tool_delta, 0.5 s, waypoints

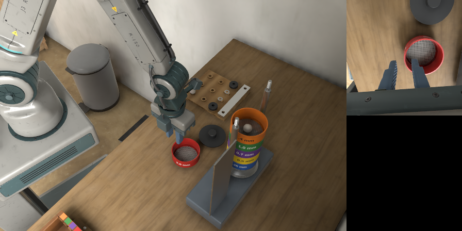R -37 751 507, 0 100 0, 76 0 -65, 25. Base. Camera 822, -4 79 61, 100 5 0

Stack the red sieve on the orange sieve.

R499501544500500500500 B500500500
